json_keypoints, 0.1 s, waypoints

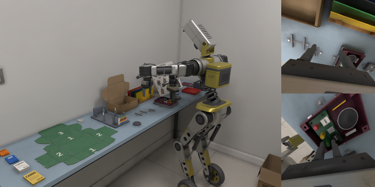R 280 102 50, 0 0 -100, 99 -14 0, 22. L 379 300 112, 0 0 -100, 26 -97 0, 76. Base. Camera -997 1488 727, 74 -60 -32, -63 -78 0
{"right": {"points": [280.1, 101.3, 170.5, 259.1, 104.7, 50.5, 301.1, 98.7, 50.5]}, "left": {"points": [378.8, 299.3, 231.8, 391.2, 253.5, 111.6, 366.6, 346.1, 112.0]}, "base": [0.0, 0.0, 0.000]}

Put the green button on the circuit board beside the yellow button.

{"right": {"points": [280.1, 101.2, 172.5, 259.2, 104.8, 52.5, 301.1, 98.8, 52.5]}, "left": {"points": [379.3, 299.6, 231.9, 390.7, 253.0, 111.9, 367.2, 345.9, 111.9]}, "base": [0.2, 0.0, 0.000]}
